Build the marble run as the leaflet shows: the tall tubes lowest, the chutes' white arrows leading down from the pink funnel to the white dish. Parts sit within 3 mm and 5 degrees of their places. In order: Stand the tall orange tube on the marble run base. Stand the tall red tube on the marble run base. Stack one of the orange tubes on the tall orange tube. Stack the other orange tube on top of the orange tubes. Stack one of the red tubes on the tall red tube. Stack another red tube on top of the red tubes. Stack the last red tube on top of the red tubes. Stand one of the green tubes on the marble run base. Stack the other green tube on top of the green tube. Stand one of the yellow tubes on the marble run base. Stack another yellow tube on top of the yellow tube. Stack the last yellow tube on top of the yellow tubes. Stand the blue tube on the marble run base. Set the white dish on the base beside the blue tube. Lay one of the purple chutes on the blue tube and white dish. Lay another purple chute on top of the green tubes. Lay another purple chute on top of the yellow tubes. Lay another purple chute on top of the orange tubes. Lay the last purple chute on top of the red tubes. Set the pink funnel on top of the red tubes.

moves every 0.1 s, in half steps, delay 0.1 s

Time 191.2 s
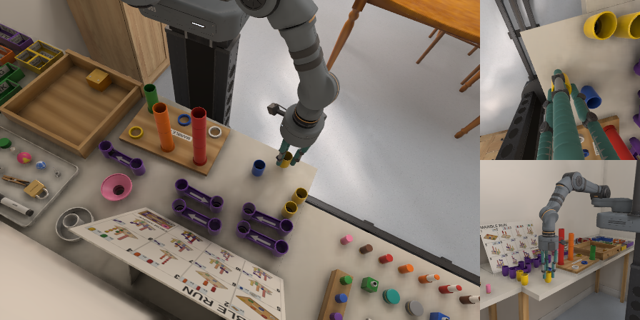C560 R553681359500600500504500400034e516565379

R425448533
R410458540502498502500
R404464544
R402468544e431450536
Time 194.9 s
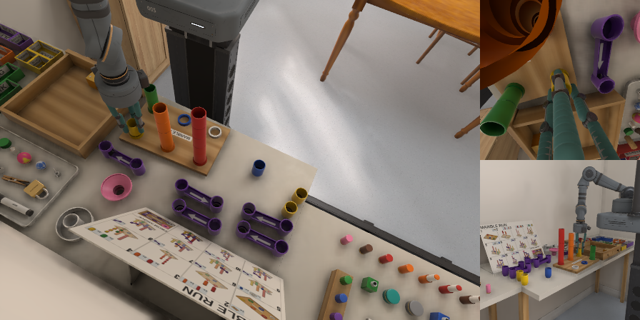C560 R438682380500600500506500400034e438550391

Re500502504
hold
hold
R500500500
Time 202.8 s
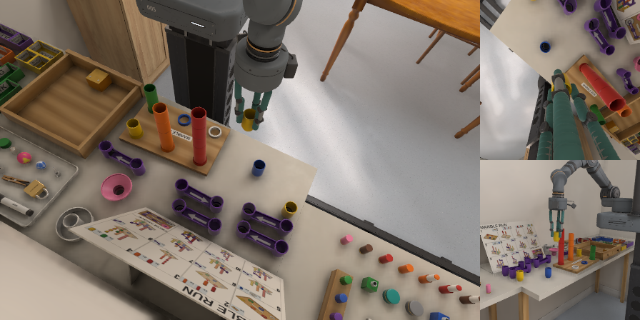C560 R515637363501600499456500410034e476531396

R403490558
R401492555
R401494551
R399496549
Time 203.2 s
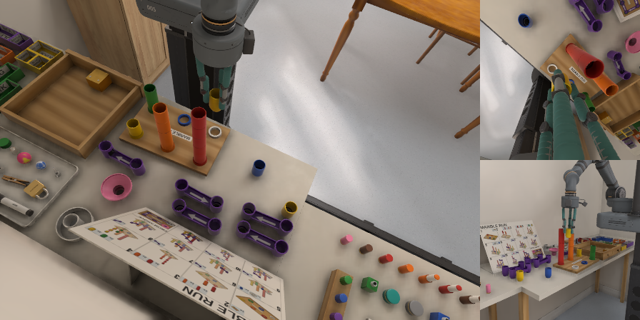C560 R496635374501600499456500410034e465524405

R398498545
R394500537
R393502529
R390506518
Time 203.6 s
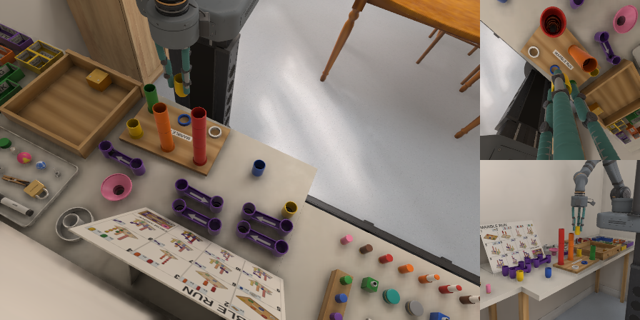C560 R471635384501600500456500410034e449517417

R389510506
R392520492500500504500
R399534483
R416556478
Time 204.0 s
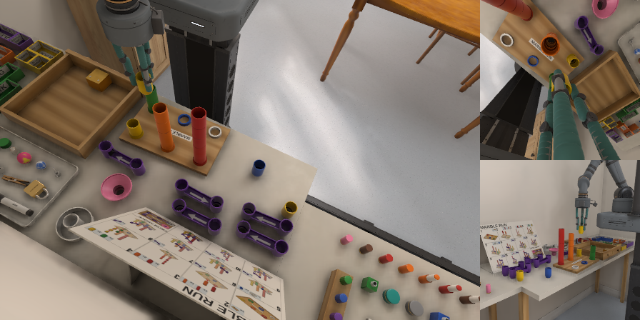C560 R451638384501600500456501410034e441516418

R438574478
R463590485
R483600492e502572436
R494588495e504568452
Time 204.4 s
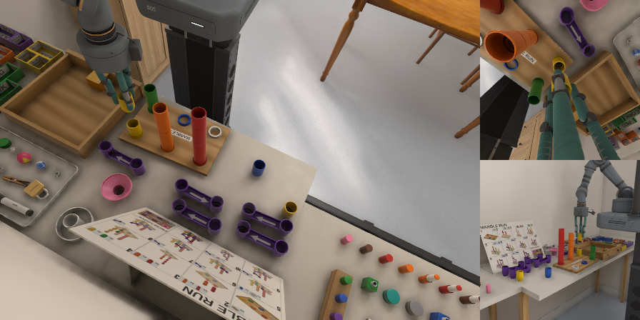C560 R438658381500600501456501410034e436529402

R500564498e505552466
R500536500e503530488
hold
hold
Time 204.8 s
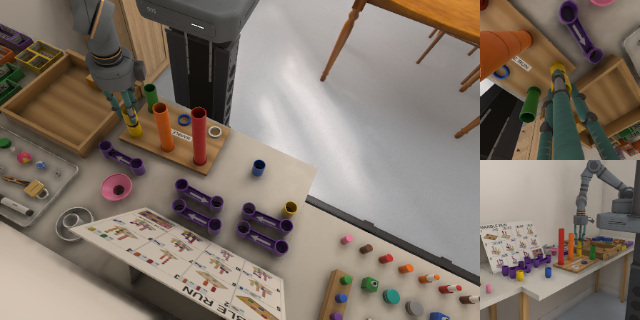C560 R438667381500600500456500410034e437536398

hold
hold
R500504498
R500508498
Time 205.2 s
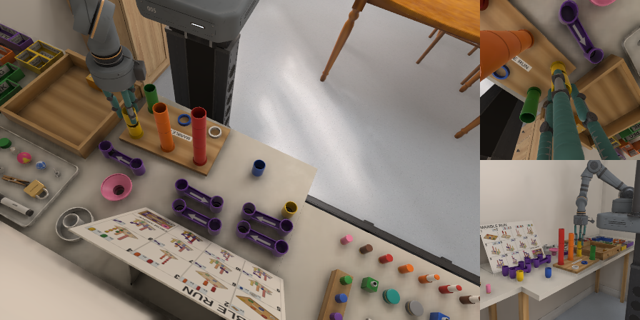C560 R438667381500600500456500410034e437537398

R498512498
R498512500
R500510502
R502510500
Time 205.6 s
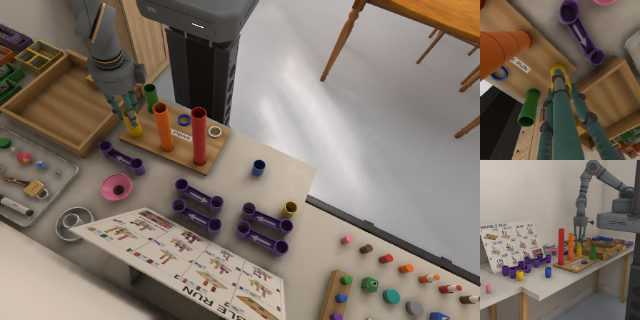C560 R438670380500600500456500410034e437539397

R500510500
R500506500
hold
hold
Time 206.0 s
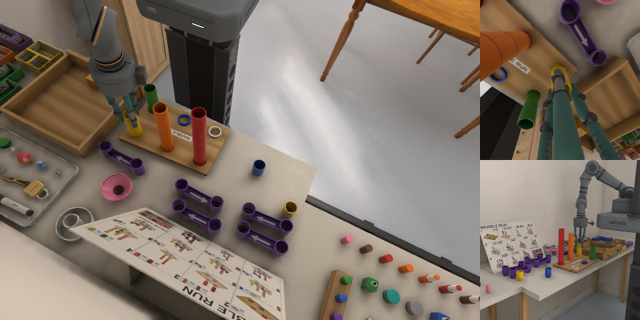C560 R438671381500600500456500410034e437540396

R500502500500500500515
hold
R500500498
hold
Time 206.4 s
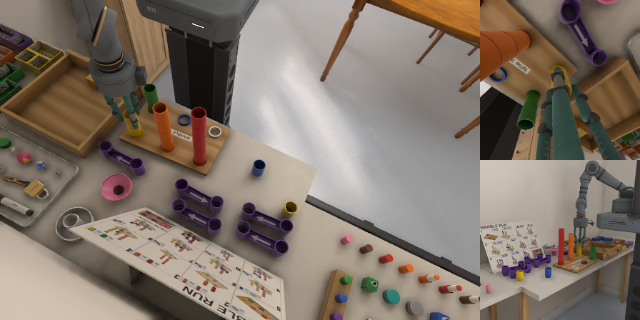C560 R438671380500600500456500410049e437540396

R500498500
hold
hold
R500472500
R500440500
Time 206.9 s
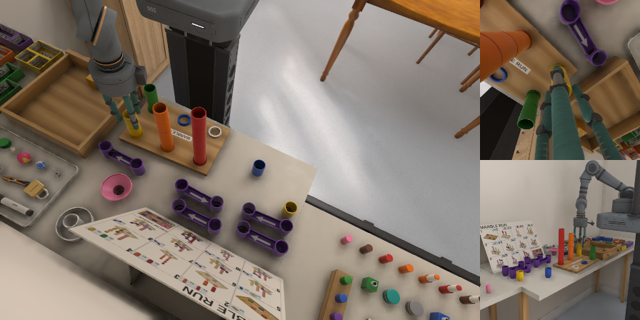C560 R438670381500600500456500410049e437538397

R500416500
R502402498
R509396493
R516400481
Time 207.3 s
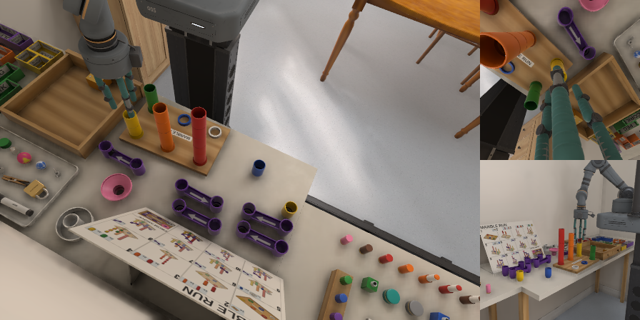C560 R438654380500600499455499410049e436526406

R531418465
R545438448
R558466431
R569488420
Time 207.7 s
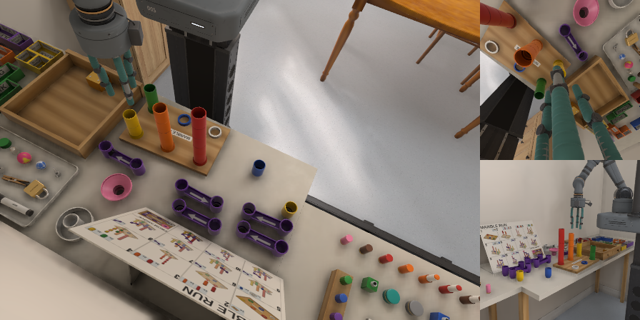C560 R444636373500600499456499410049e437518412

R575504420e542530431
R575512422e544534432
R577520426e548538430
R579524429e550540432
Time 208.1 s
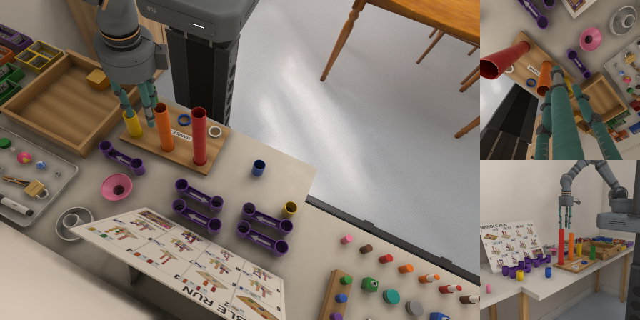C560 R462636354500600501456501410049e449525394

R582526431
R584528435
R586532441
R589534448
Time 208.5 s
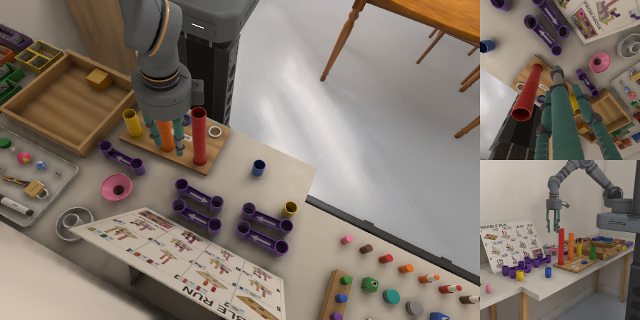C560 R477641341499600501456501410049e458532383

R590534454
R594536458498498498500
R598538464
R597536468
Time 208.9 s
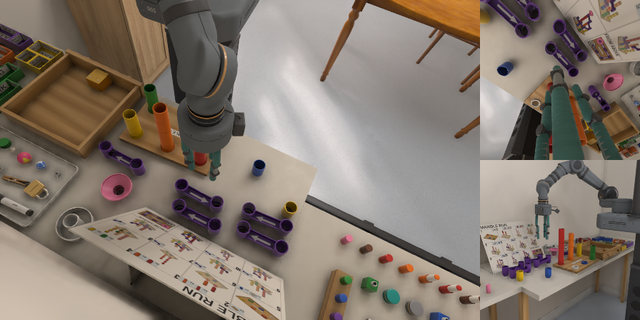C560 R497649330500600501456501410049e472542371

R599538473e569554472
R600538477
R600540481
R600540483
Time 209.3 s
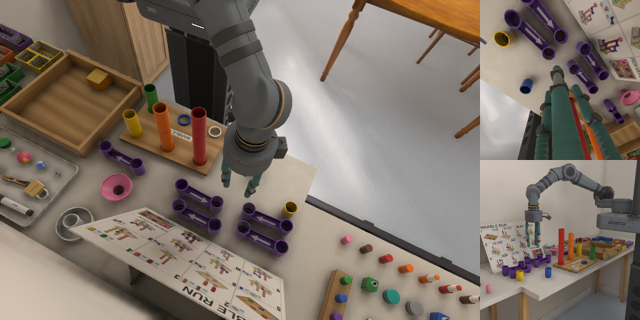C560 R518657324500600501456501410049e488553364

R600540487
R601542489
R597544489
R587548492
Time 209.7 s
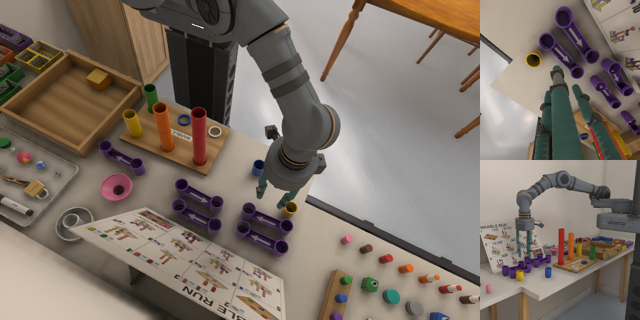C560 R540666321500600501456501410049e505565359

R561546493
R530540497
R510524497
hold
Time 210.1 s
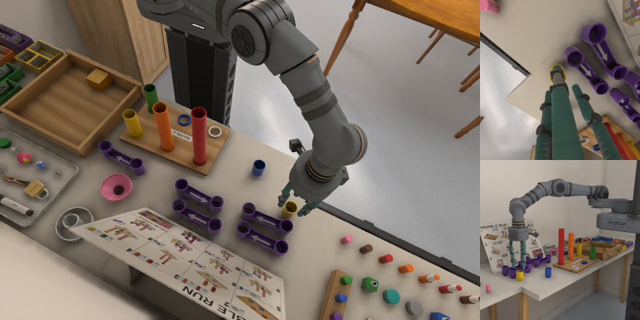C560 R554675320499600501456501410049e517576358

hold
hold
R500526500
R502548500
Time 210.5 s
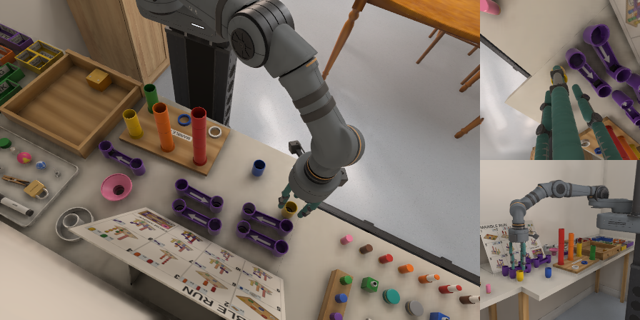C560 R554677320500600500456500410049e517578358

R502550500
R500536500498498500481
R500520500
R500506500500500500500
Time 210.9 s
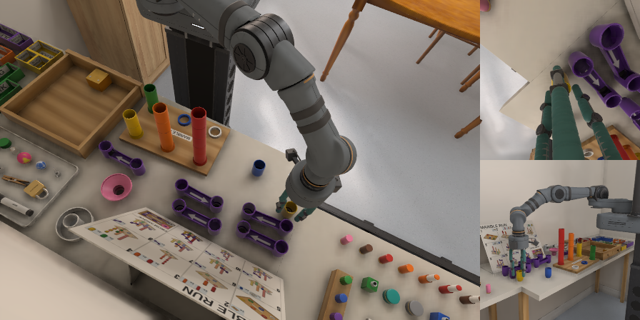C560 R554686320500600500457500410048e519583357

hold
hold
hold
R500472500500500500495e492482503
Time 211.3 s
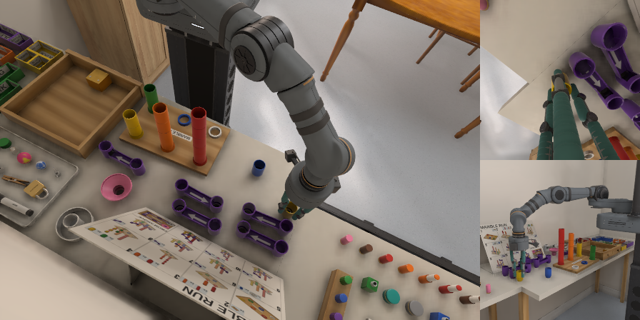C560 R554687320500600500457500410034e519584357

R498440500
R494410499
R488398503
R469402505
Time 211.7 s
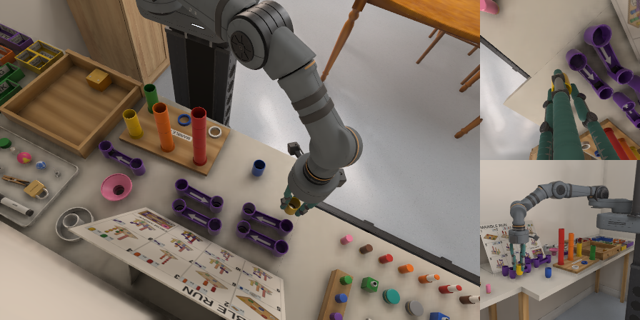C560 R553672320500600499457500410034e515571359

R449412508
R423430509502498500500e431438514
R402452513
R392472515
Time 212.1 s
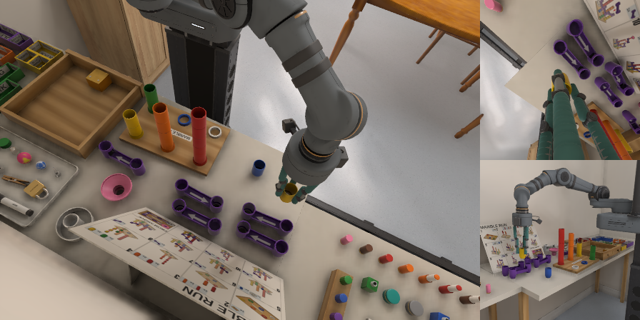C560 R541655321501600499458499409034e501557363

R390484516502498502500
R390492516
R390496518502498502500
R390498520
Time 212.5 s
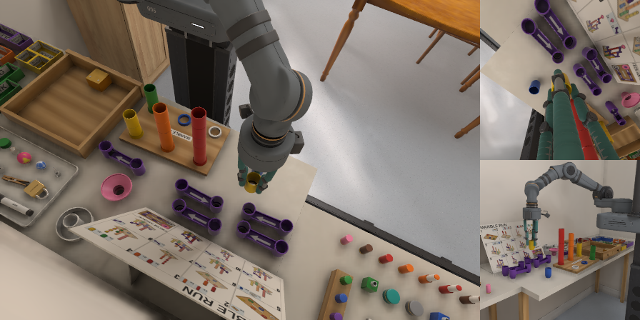C560 R520652325500600499459499409034e487550366

R390500522502498500500
R391502525
R391502527502498502500
R393502531
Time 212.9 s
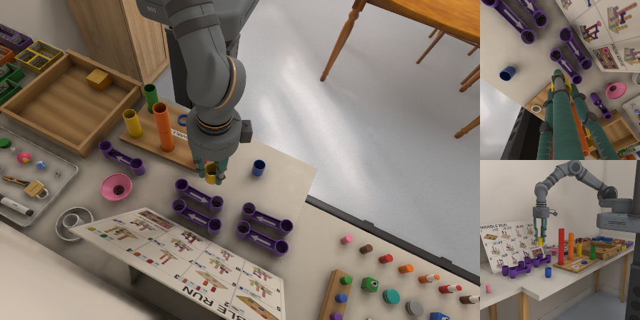C560 R496652330501600500460500408034e471543371

R399502535500498502500e435484534
R400502543
R401502549502498500500
R407500558502498500500
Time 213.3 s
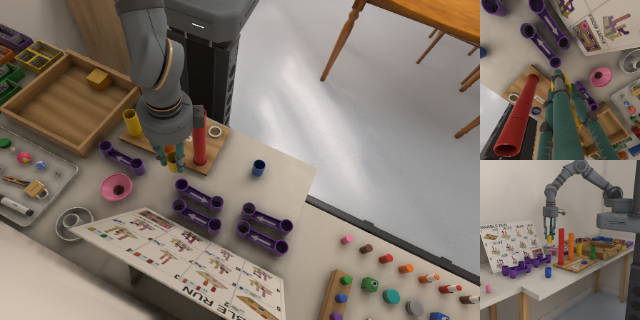C560 R473652338500600499461499408034e457539379

R412500564502498500500
R421498575502498502500
R428496584502498502500
R438496593502498500500
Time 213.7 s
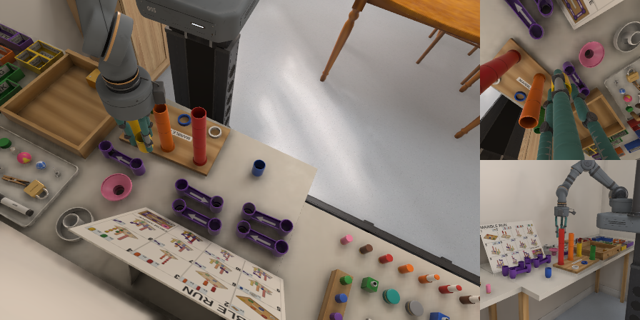C560 R452652354500600499463499407034e442531393

R445496596502498500500
R453500594
R464508585502498500500e481492553
R477520556e488506523
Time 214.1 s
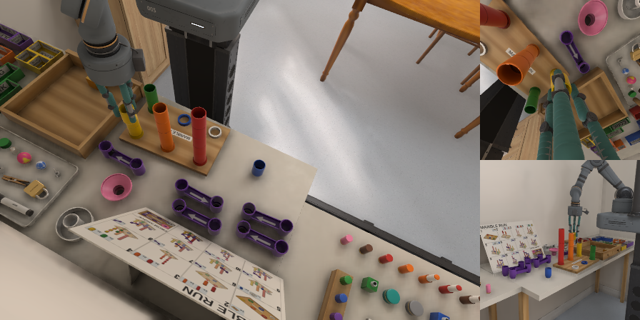C560 R441652373500600499464499407034e438526403

R489528529e496514498
R497520506
hold
R500500500
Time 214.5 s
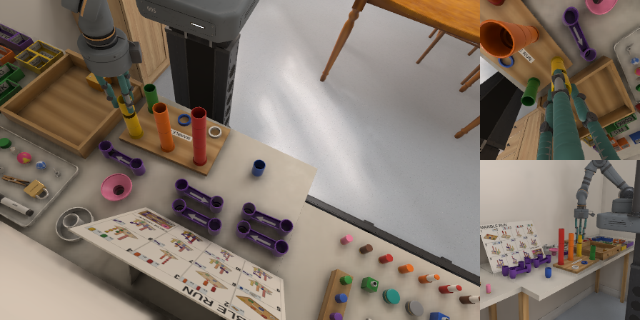C560 R438656381500600500465500406034e436528406

hold
hold
R498504498
R498508498
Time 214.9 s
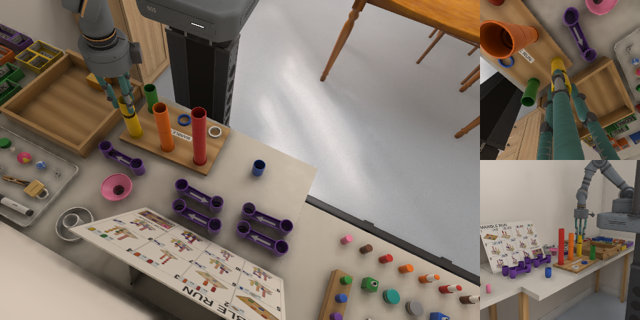C560 R438656381500600500465500406034e436528406

R498510498
R500510500
R500510500
R500510500
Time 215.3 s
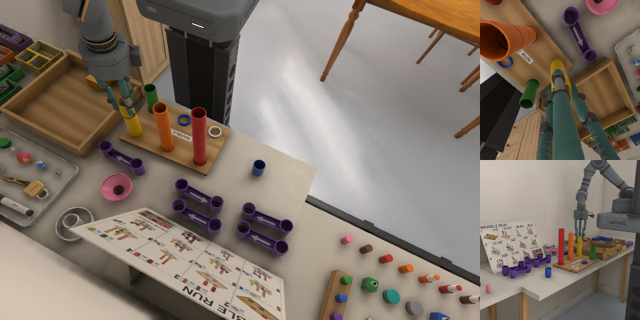C560 R438658381500600500465500406034e436530404

R500510500
hold
hold
R500502500500500500515
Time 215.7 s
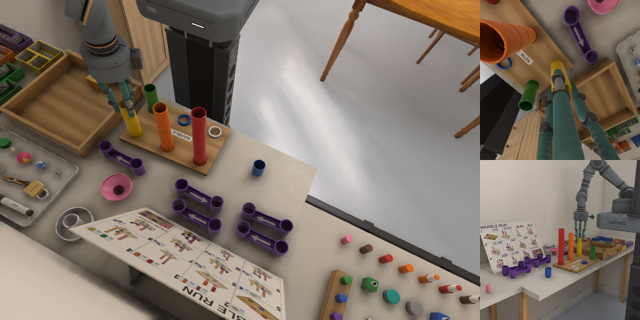C560 R438660381500600500465500406034e436531403

R500500500
hold
hold
hold
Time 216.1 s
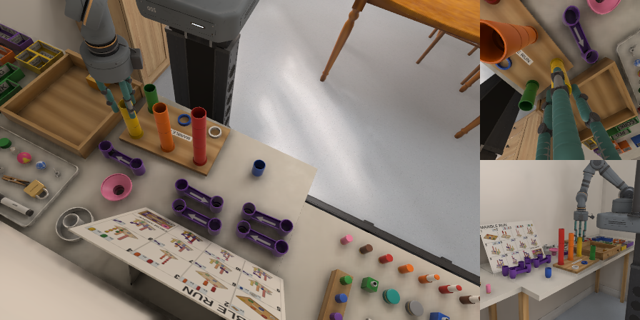C560 R438660381500600500465500406049e436531403

hold
R500474500
R502444500
R506420501
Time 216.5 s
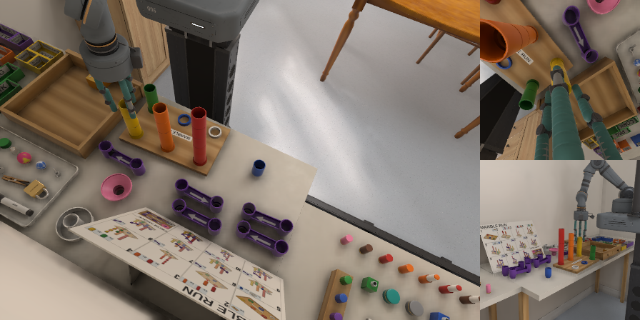C560 R438658380500600500465500406049e436529404

R514406501
R536414505502496500500
R560432507502494500500
R582454507502492500500
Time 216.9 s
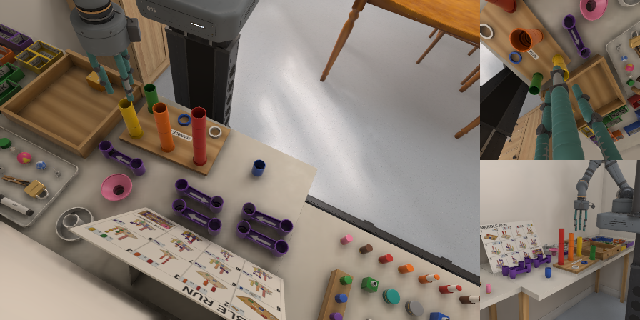C560 R444637381500600499467499406049e438516419

R600472507502490500500
R608490506502490500500
R610500502500490498500
R609510498500490498500e554518475
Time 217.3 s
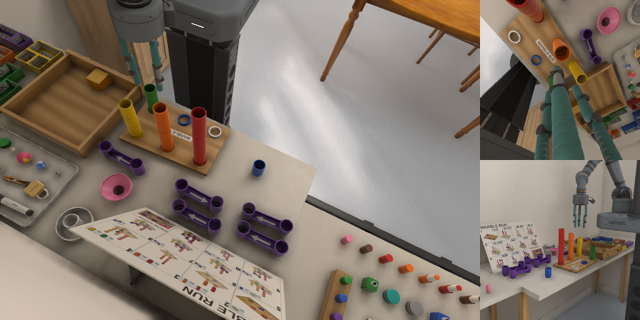C560 R462632382499600500472499404049e444515419

R607518491502490498500e561528467
R606526485502490498500e566528454
R604532477500490498500e569524446
R599540467500490498500
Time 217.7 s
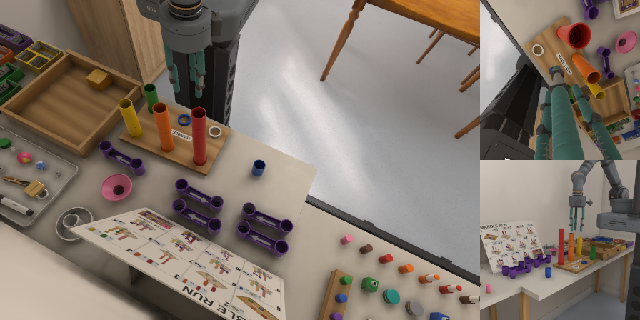C560 R485635380499600500479500402049e458520411

R594546462500490498500
R586548459498492498500
R582550457498492496500
R581556451498490496500
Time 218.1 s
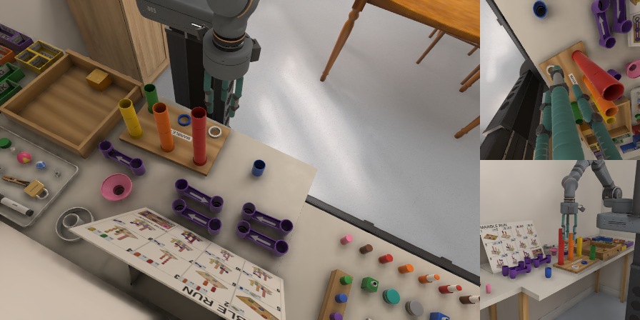C560 R505645372499600501486500401049e474529398

R577560447498490498500
R571562446498492498500
R569566448498492498500
R563570451498494498500
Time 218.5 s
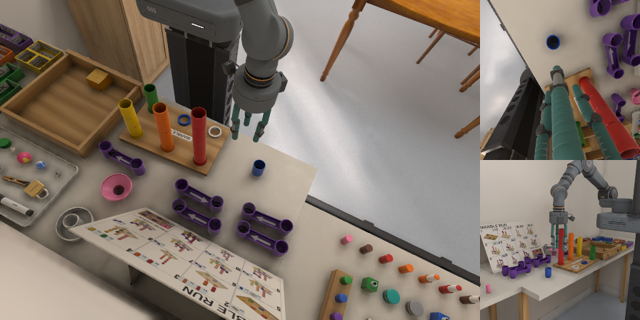C560 R523659360499600501493501400049e492546383

R552572456498494498500e545576464
R533566471
R513552487496498498500
R502530496
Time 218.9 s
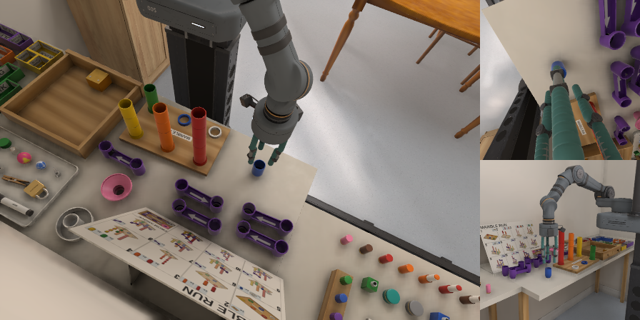C560 R533673353499600502497501400049e499558378

hold
hold
hold
R500524498
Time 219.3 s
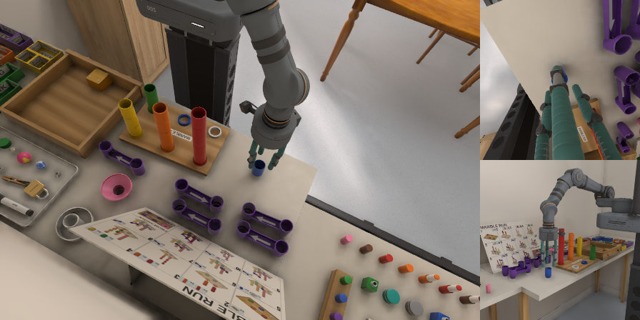C560 R533676352500600500497500400049e500560377

R500548500
R500550500
R500538500500500500481
R500520500
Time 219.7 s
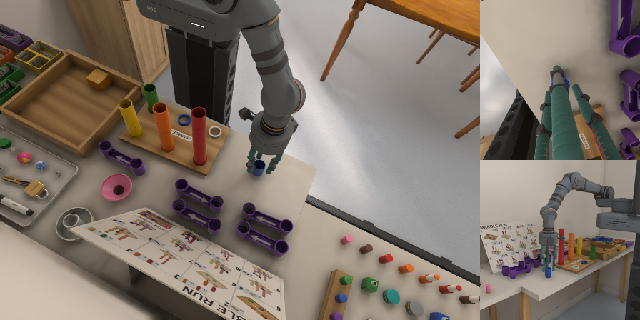C560 R533684352500600500497500400049e502566376

R502506500
R500502500
hold
hold
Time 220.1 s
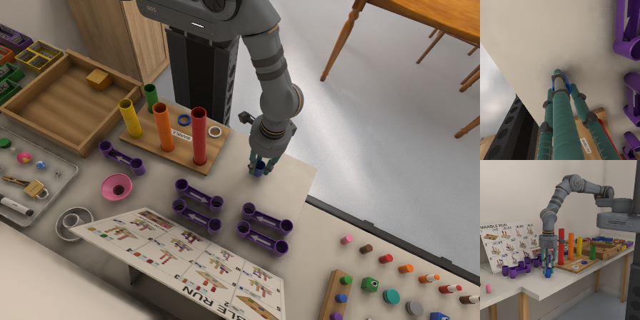C560 R533687352500600500497500400034e503568376

R496482504500500500494
R489464509
R472456526
R452458542500498500500
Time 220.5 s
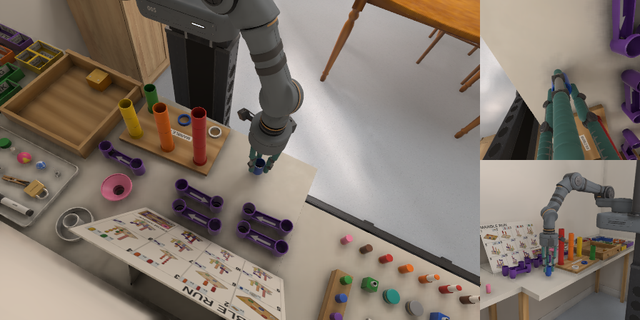C560 R532683353500600500497500400034e501564377

R437464555
R428470562502498502500
R426476564504496502500
R424480564e450460546
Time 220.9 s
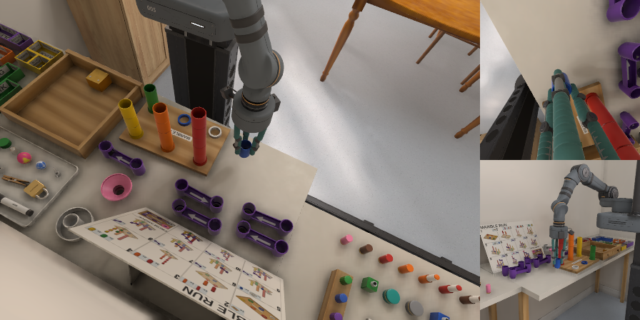C560 R519675364501600499498499400034e492553386

R420484561502498502500e452468546
R418488561502498500500e461464531
R418494559502498500500e473462516
R417498553502496502500e475470512
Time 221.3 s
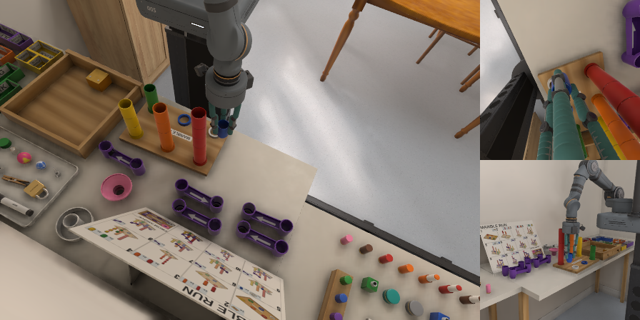C560 R502671378501600499501499400034e482544395

R415504551e473482512
R413508553502498502500e471492509
R420514547e478504496
R433522536502498502500e489512487
